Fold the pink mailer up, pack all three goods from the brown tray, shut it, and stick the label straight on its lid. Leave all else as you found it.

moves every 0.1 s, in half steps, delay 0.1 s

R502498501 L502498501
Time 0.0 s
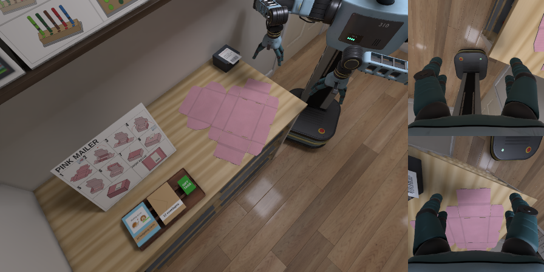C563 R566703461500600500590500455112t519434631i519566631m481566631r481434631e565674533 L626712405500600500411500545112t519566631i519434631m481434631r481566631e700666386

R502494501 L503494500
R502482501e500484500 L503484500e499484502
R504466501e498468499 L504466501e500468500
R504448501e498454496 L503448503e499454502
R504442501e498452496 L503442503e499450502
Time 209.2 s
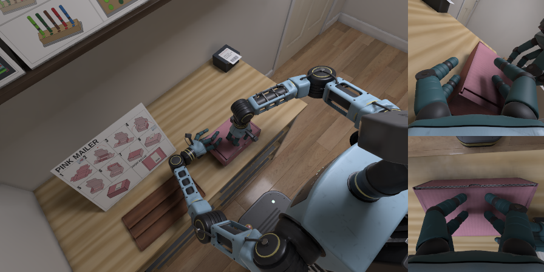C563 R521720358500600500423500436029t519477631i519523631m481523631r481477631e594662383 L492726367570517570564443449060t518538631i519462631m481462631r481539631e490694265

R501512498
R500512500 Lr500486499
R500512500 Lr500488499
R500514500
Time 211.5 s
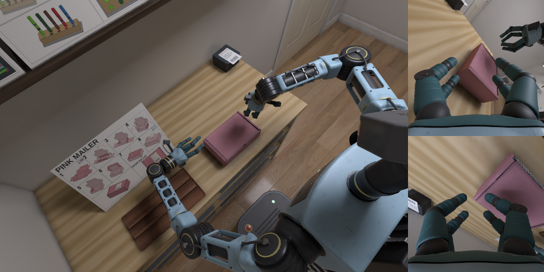C563 R535703390485593533481530406029t519477631i519523631m481522632r481478632e618648390 L472716353567524570559425470064t518540631i519460631m481460631r481540631e479687253

R439444626537438496500 L492428440443470488500
R438442627537438496500 L485412426446480490500
R440444629535438498500e482480501 L477398414448488491500
R440442629537440499500e477480500 L470392406451494491500e474444466
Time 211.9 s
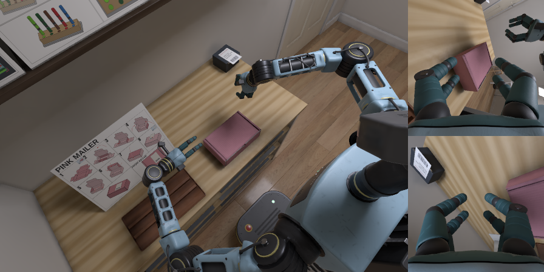C563 R525694412474587543515548413029t519477631i519523631m481522632r481478632e616645391 L470705343558544569555417507064t518540631i519460631m481460631r481540631e473679236

R440444629537438499500 L467390404451496491500e470420468
R440442629537438499500 L467390404451498491500e472420477
R452452608531450500500 L472406421459498493500
R470468569520468501500 L482440449474500494500
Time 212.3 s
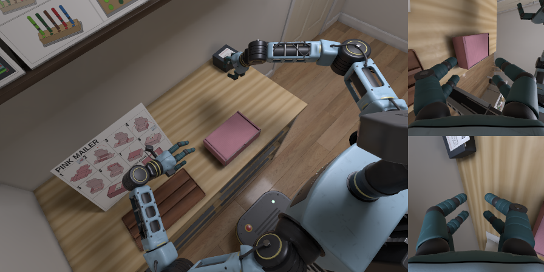C563 R516686430462580547541560431029t519477631i519523631m481522632r481478632e612642390 L466689330557557559551419529064t518540631i519460631m481460631r481540631e467666229

hold
L501490493496502499500
hold
hold
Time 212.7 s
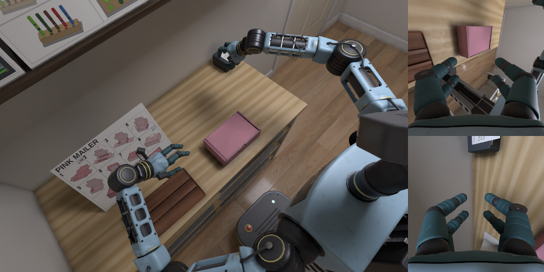C563 R510681442453575547553566447029t519477631i519523631m481522632r481478632e609641390 L463680321558564550549423542064t518540631i519460631m481460631r481540631e466661228

L501500498 B500499500
B500492500
B500479501
B500464501
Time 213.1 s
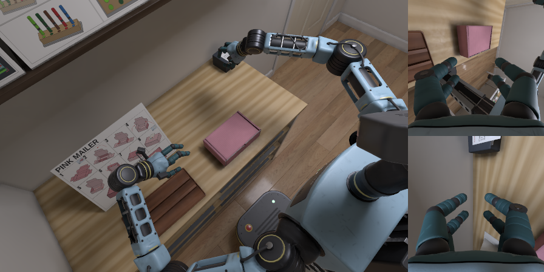C563 R511681442453575548552567447029t519477631i519523631m481522632r481478632e610641391 L463680321558564550549423542064t518540631i519460631m481460631r481540631e467661229

B499451501
B499443501
B499439502
B500441502
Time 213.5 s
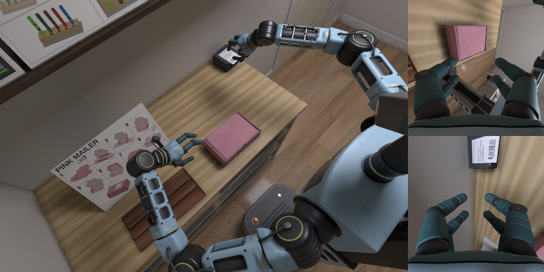C563 R522681452453575547553567447029t519477631i519523631m481522632r481478632e623641403 L474680332558564550549423542064t518540631i519460631m481460631r481540631e481661240

B500447502
B500457501
B500470501
R498496493 B500485500
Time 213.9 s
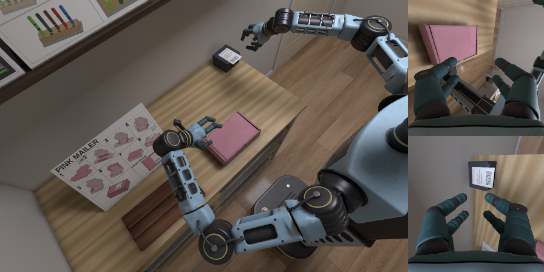C563 R539681468453574547553567447029t519477631i519523631m481522632r481478632e639641417 L492680347558565550549424542064t518540631i519460631m481460631r481540631e497661254

hold
hold
hold
hold
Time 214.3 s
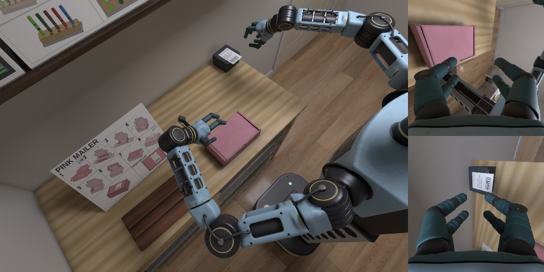C563 R543681471453574547553567447029t519477631i519523631m481522632r481478632e642641420 L496680350558564550549424542064t518540631i519460631m481460631r481540631e500661257

hold
hold
hold
hold
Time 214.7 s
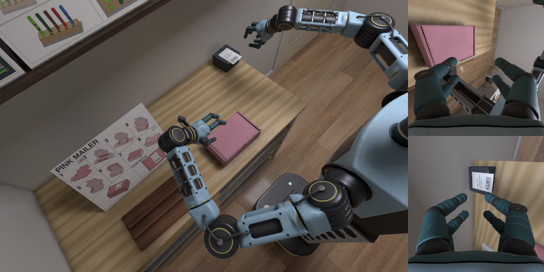C563 R543681471453575547553567447029t519477631i519523631m481522632r481478632e642641420 L496680350558564550549423542064t518540631i519460631m481460631r481540631e500661257

hold
hold
hold
R503502500 L503502500
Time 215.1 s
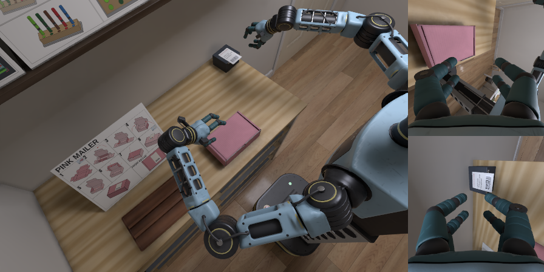C563 R543681471453575547553567447029t519477631i519523631m481522632r481478632e642641420 L496680350558564550549423542064t518540631i519460631m481460631r481540631e500661257

R503512500e496514499 L503512500e499514504
R501528498e496530499 L501528498e499532504
R503546497e496550499 L501546498e499550504
R501560498e496560499 L501560498e500560503
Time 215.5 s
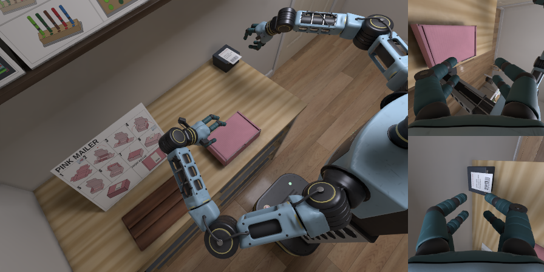C563 R543684471453574547553567447029t519477631i519523631m481522632r481478632e642643420 L496683350558564550549423542064t518540631i519460631m481460631r481540631e500663257

R503568500e497564500 L503568500e500562503
R503564500e496562499 L504564498e500562503
R504562498e497562500 L504562498e500560503
R503556497e496558499 L503556497e499558504
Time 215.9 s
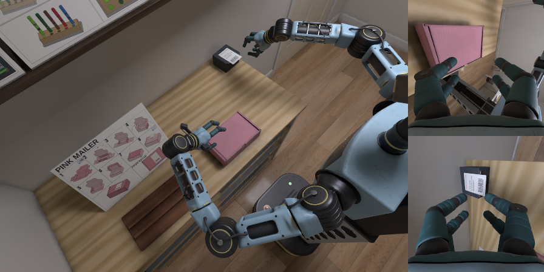C563 R543695471453575547553567447029t519477631i519523631m481522632r481478632e642653420 L496694350558564550549423542064t518540631i519460631m481460631r481540631e500673257

R503548497e496556499 L501550498e498556506
R501534498e496546499 L501534498e498548506
L503518500
hold
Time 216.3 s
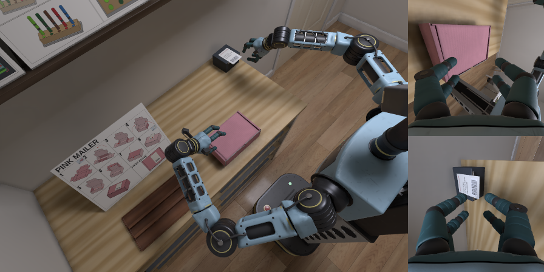C563 R543703471453575547553567447029t519477631i519523631m481522632r481478632e642662420 L496702350558564550549423542064t518540631i519460631m481460631r481540631e500682257

hold
hold
hold
hold
R500526503517502517500
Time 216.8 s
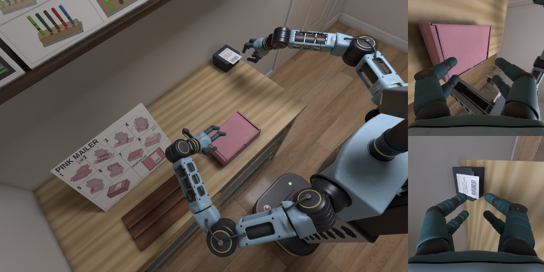C563 R543703471453574547553567447029t519477631i519523631m481522632r481478632e642663420 L496702350558564550549423542064t518540631i519460631m481460631r481540631e500683257

R498552506533502532500
R496576505546500545500
R493582502549498550500
R490582500551496551500
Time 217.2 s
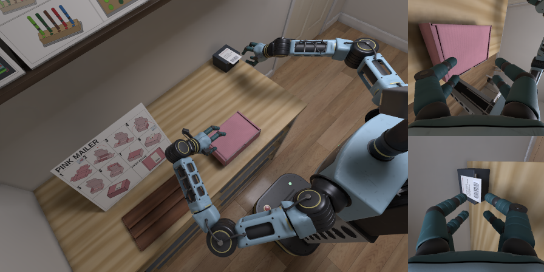C563 R542709473445560558542580457029t519477631i519523631m481522632r481478632e646669420 L496702350558564550549423542064t518540631i519460631m481460631r481540631e500683257

R486580501550496553500
R475566515546498548500
R465554531540498540500
R460538537527500527500
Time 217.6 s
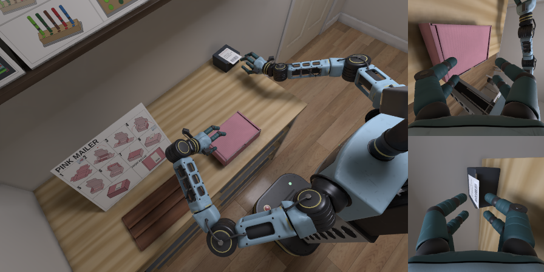C563 R539721474432525569517597483030t519477631i519523631m481522632r481478632e648687417 L496702350558564550549423542064t518540631i519460631m481460631r481540631e500683257

R464526535516500515500
R466512532503500503500
R470502530495502496500
R480496522494502495500
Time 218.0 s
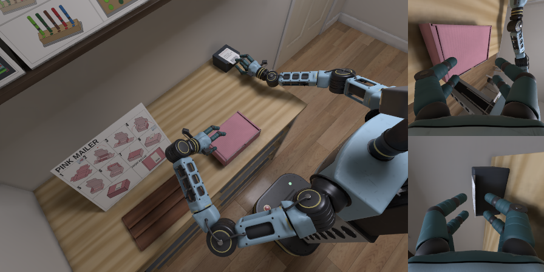C563 R532726481430509571506600494029t519477631i519523631m481522632r481478632e637697411 L496702350558564550549423542064t518540631i519460631m481460631r481540631e500683257

hold
hold
hold
hold
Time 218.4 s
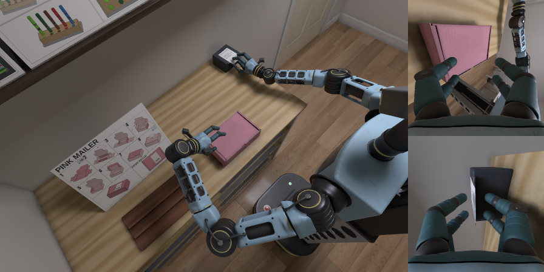C563 R529726484430512571508599491029t519477631i519523631m481522632r481478632e633696410 L496702350558564550549423542064t518540631i519460631m481460631r481540631e500683257

hold
hold
R504496498
hold
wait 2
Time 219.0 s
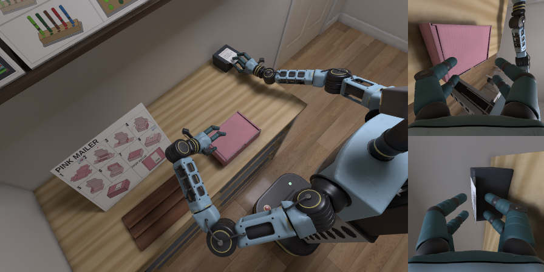C563 R529726484430512571508599491029t519477631i519523631m481522632r481478632e633696411 L496702350558564550549423542064t518540631i519460631m481460631r481540631e500683257

Rt500505500i500494500m500494500r500507500
hold
Rt500505500m500494500r500507500
Rt500505500i500494500m500494500r500507499
Rt500505500i500494500m500494500r500507499
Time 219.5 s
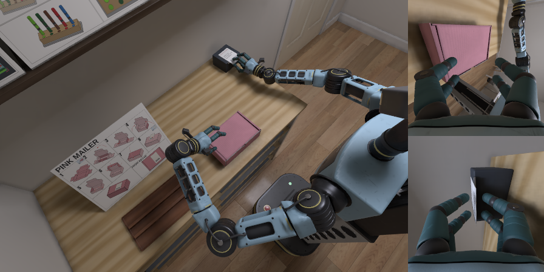C563 R529726484430512571508599491020t519482631i519518631m481517632r481484632e633696411 L496702350558564550549423542064t518540631i519460631m481460631r481540631e500683257

Rt500505500i500494500m500494500r500506500
Rt500505500i500494500m500494500r500506500
Rt500505500i500494500m500494500r500505500
Rt500505500i500494500m500494500r500505500
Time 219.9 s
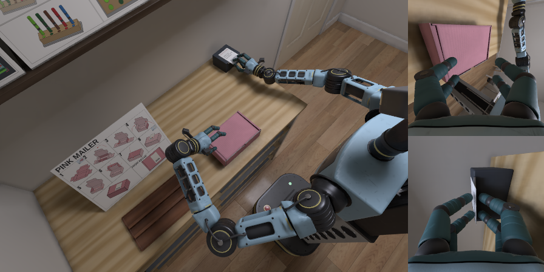C563 R529726484430512571508599491008t519488631i519512631m481511632r481491631e633696411 L496702350558564550549423542064t518540631i519460631m481460631r481540631e500683257

R501498498t500505500i500494500r500501500
Rt500505500r500500499
Rt500511494i500482490m500481489r500520489
Rt500522485i500467475m500466474r500536474
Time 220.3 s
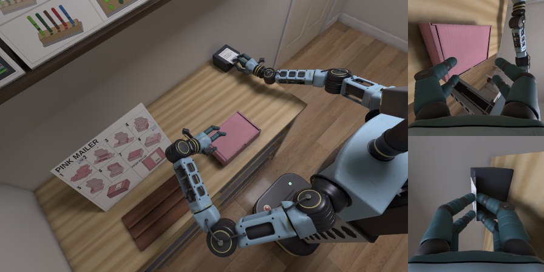C563 R530726484430512571508599491000t519492632i519506632m481506632r481492632e633696411 L496702350558564550549423542064t518540631i519460631m481460631r481540631e500683257

Rt500530477i500459461m500458460r500544460
Rt500529479r500543461
Rt500528480i500461463m500460462
Rt500527480r500542462
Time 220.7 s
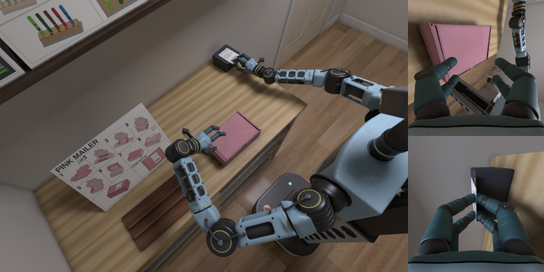C563 R529725484430512571508599491000t519495629i519504630m481504631r481494630e633695410 L496702350558564550549423542064t518540631i519460631m481460631r481540631e500683257

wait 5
R507496495
R521490481505500504500
R536480465508500506500
R549466452506500505500
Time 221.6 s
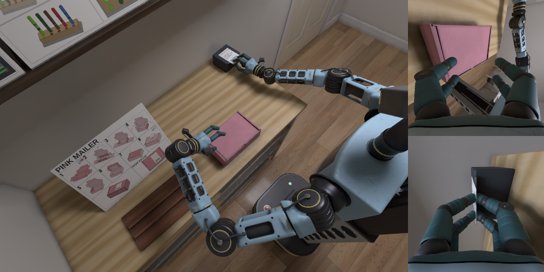C563 R529725484430512571508599492000t519495629i519504630m481504631r481494630e634695411 L496702350558564550549423542064t518540631i519460631m481460631r481540631e500683257

R549452455500500500500
R541444461492500494500
R536440465487500487500
R535434466484498485500
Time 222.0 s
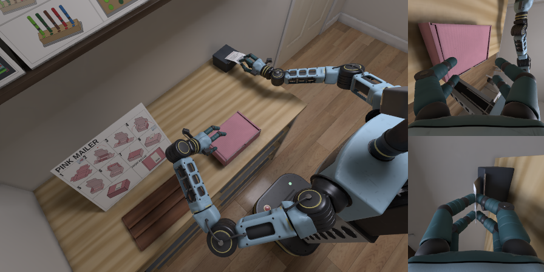C563 R538718475430512571508599492000t519495629i519504630m481504631r481495630e646694414 L496702350558564550549423542064t518540631i519460631m481460631r481540631e500683257

R534436468483498483500
R524452476487498487500
hold
hold
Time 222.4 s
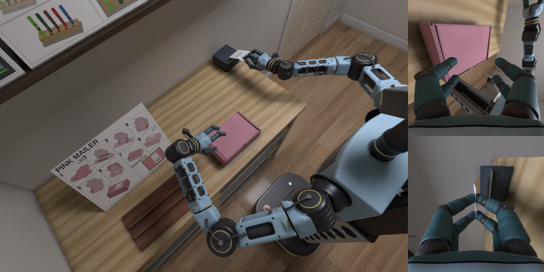C563 R542709470431523569516597484000t519495629i519504630m481504631r481495630e654684418 L496702350558564550549423542064t518540631i519460631m481460631r481540631e500683257

R503496500
hold
hold
R512496448500502500500
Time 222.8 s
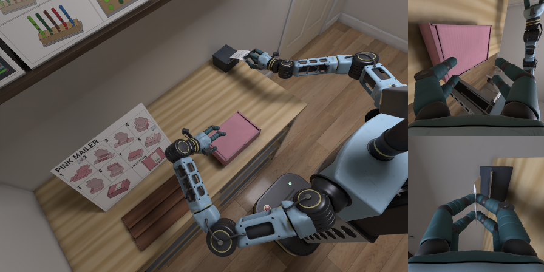C563 R543708470431524569517597483000t519495629i519504630m481504631r481495630e655683418 L496702350558564550549423542064t518540631i519460631m481460631r481540631e500683257

R520496395
R526496354498502499500e525504497
R529494341e515504497
R527496339498504499500t500527482m500459461
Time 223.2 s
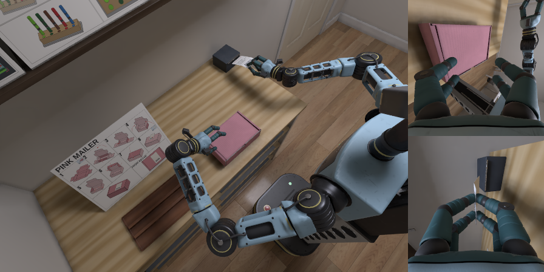C563 R545708454432525569517597483000t519495629i519504630m481504631r481495630e658683418 L496702350558564550549423542064t518540631i519460631m481460631r481540631e500683257

R528498338
R527496339500504500500
R530496339
R530496339500504500500
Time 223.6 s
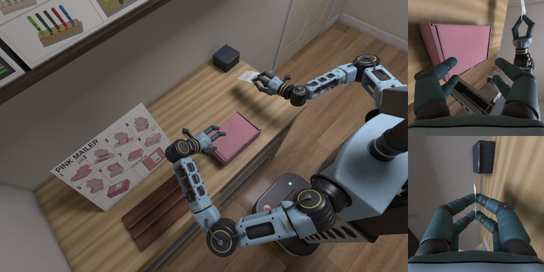C563 R550707428434525570517597482000t519494629i519504630m481504631r481495630e658686417 L496702350558564550549423542064t518540631i519460631m481460631r481540631e500683257

R530496339
R528496338498504499500
R523496341
R494498351
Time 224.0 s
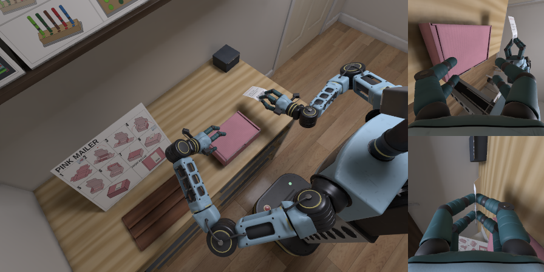C563 R554707404434525571517597481000t519494629i519504630m481504631r481495630e648693415 L496702350558564550549423542064t518540631i519460631m481460631r481540631e500683257

R459500364500502500500e358542434
R420504376
R397506386
R388506394
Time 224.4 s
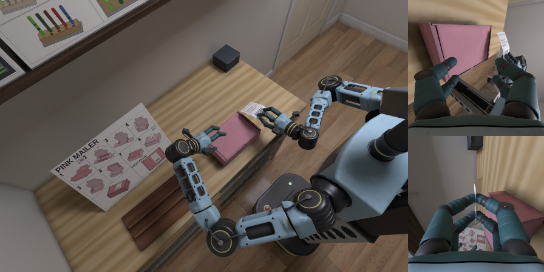C563 R549707381436526572517597481000t519494629i519504630m481504631r481495630e627701405 L496702350558564550549423542064t518540631i519460631m481460631r481540631e500683257

R391506402i500461462r500542463
R414508422
R437510447
R466510472
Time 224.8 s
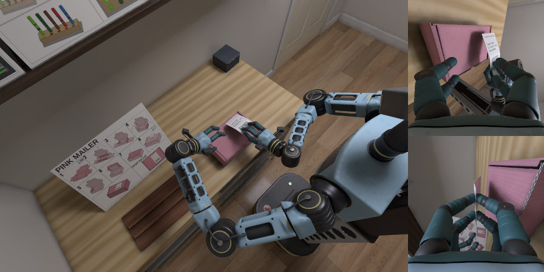C563 R529709364436526573518597481000t519494629i519504630m481504631r481495630e607703388 L496702350558564550549423542064t518540631i519460631m481460631r481540631e500683257

R486508489
hold
L503498500
hold
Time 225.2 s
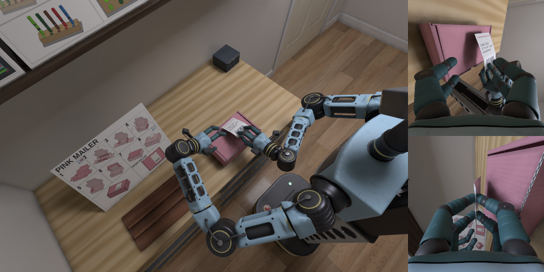C563 R526710361436526572517597481000t519494629i519504630m481504631r481495630e605703384 L496702350558564550549423542064t518540631i519460631m481460631r481540631e500683257

hold
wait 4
R500506503 L511500514
R498514506 L520502529
R494520511 L527504540
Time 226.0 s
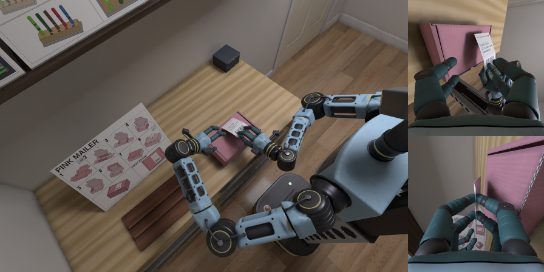C563 R526710361435526572518597481000t519494629i519504630m481504631r481495630e605703385 L496702350558564550549423542064t518540631i519460631m481460631r481540631e500684257

R494520513 L529506544
R498522509492500494500 L529506544
R502524501484500487500 L529506544
R504522498479500481500 L529506544
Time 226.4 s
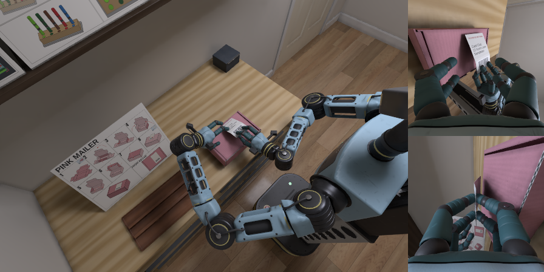C563 R525714363436527572518596480000t519494629i519504630m481504631r481495630e606704385 L500703357558564550549423542064t518540631i519460631m481460631r481540631e500686262

R505516497476500478500 L532506544
R505512497473498476500 L543510548
R505510497473500476500 L557516554
R505508497473500476500 L567522557
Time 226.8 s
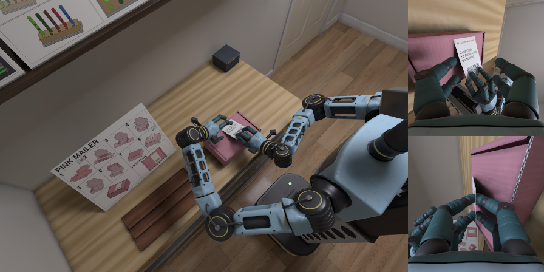C563 R525717363439541568528591470000t519494629i519504630m481504631r481495630e606705384 L504705364558564550549423542064t518540631i519460631m481460631r481540631e500688268

R505508497475500477500 L569526558
R505504497481500485500 L561534549
R504502498 L547540538
R501500498497500497500t500526482m500459460 L529542521
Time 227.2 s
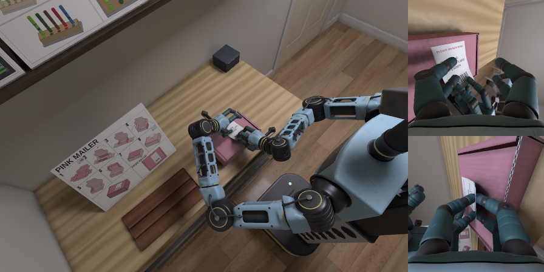C563 R526720362446559560540581456000t519494629i519504630m481504631r481495630e606706383 L514708373558564550549424542064t518540631i519460631m481460631r481540631e501691274

L514536509
R501498498 L506532502
L503530500
Lm500497501
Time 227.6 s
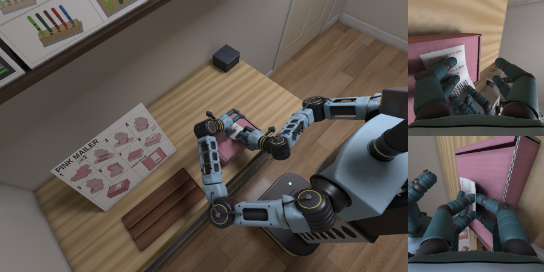C563 R526720362448562559541579454000t519494629i519504630m481504631r481494631e606706382 L519716377558564550549423542064t518540631i519460631m481462630r481540631e502694276

L504516501m500493501
Li500495500m500490501
R503496500 Li500493500m500487501
Li500491501m500485502
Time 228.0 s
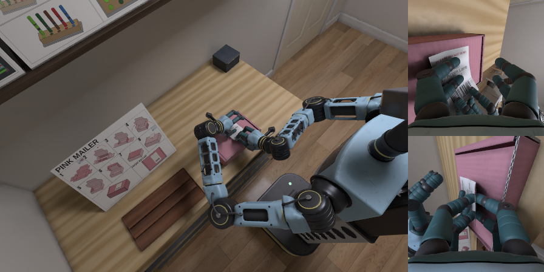C563 R526720362448562559541579454000t519494629i519504630m481504630r481494631e606706382 L519717377558565550549424542059t518540631i519465630m481468630r481540631e502694276

Li500490501m500483501
R502500501500500500500 Li500489501m500481501
Li500488501m500480501
Li500487500m500479500
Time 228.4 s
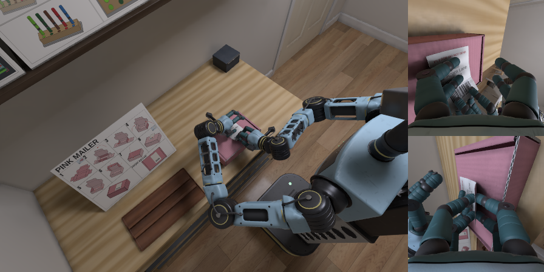C563 R526720362448562559541579454000t519494629i519504630m481504630r481494631e606706383 L519717377558565550549424542059t518540631i519465631m481468630r481540631e502694276

Li500486500m500478499
R503496500 Li500486500m500477499
Rt500519489i500469476m500468475r500533476 Li500485500m500476499
Rt500505498i500490495m500490495r500510495 Li500484500m500475498
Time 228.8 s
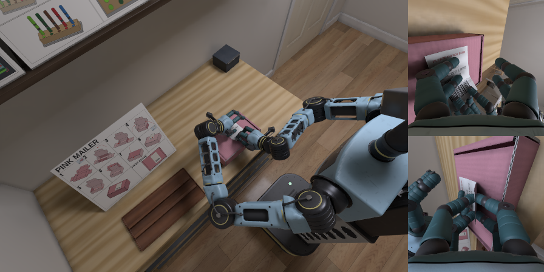C563 R525721362448562558542578454000t519494629i519504630m481504630r481494631e606706382 L519717377557565550549424542061t518540631i519463631m481465631r481540631e502694276

Rt500497500i500503500m500503500r500497500 Lm500474498
Rt500495500i500505500m500505500r500495500 Li500483500m500474497
Rt500493500i500508500m500508500r500492500 Lm500473497
Rt500491501i500511500m500512500r500490500 Li500483500m500473497
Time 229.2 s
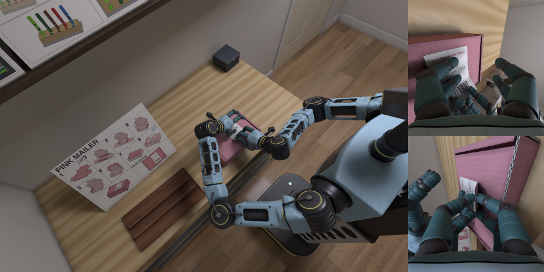C563 R525720362448562559541579454000t519492630i519507631m481507631r481491631e606706382 L519717377557565550549424542062t518540631i519463631m481463631r481540631e502694276

Rt500494501i500509499m500509500r500493500 Li500482499m500473496
Ri500507499m500505500 Li500482499
Rm500501500r500499500 Li500482499m500473496
Ri500501499 Li500481499
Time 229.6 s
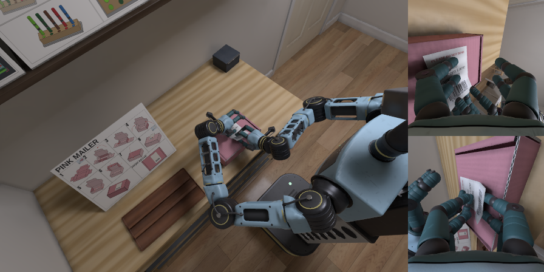C563 R525720362447562559541579454019t519484631i519519631m481517631r481483631e606706383 L519716377557565551549424542062t518540631i519462631m481462631r481540631e502694276

Ri500499499m500499500 Lm500473496
Ri500498499m500498500r500501500 Lm500472495
Ri500497500 Li500480498
Ri500497500m500499500
